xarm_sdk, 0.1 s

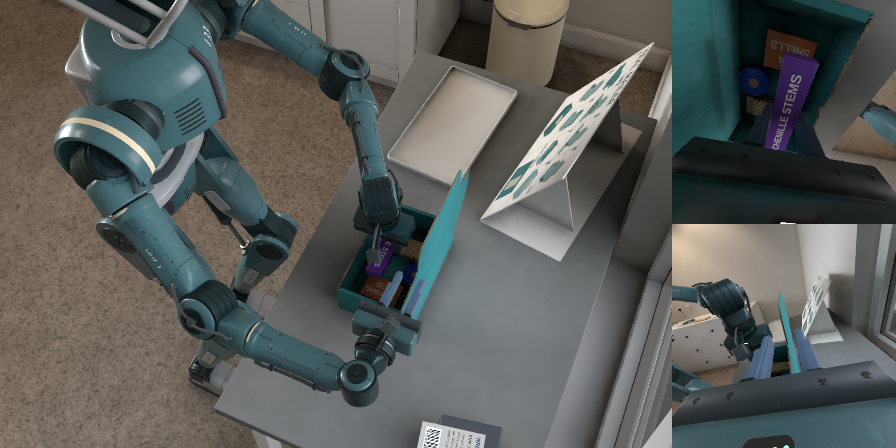R 593 -200 1038, 9 100 -4, 100 -9 -2, 30. L 503 -45 892, 3 16 -99, -100 10 -1, 33. Base. Camera 793 -904 2322, -24 51 -83, 94 35 -5
right.set_servo_cartesian([592.8, -199.7, 1038.4, -154.5, -87.4, 59.4])
right.set_gripper_position(235)
left.set_servo_cartesian([503.3, -44.8, 892.5, -179.4, 9.6, -95.4])
left.set_gripper_position(255)
base.move(0.0, 0.0, 0.0)

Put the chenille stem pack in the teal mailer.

right.set_servo_cartesian([592.8, -199.7, 1038.3, -154.4, -87.4, 59.2])
left.set_servo_cartesian([501.2, -44.8, 857.3, -179.4, 9.6, -95.5])
left.set_gripper_position(236)
base.move(0.0, -0.1, 0.0)
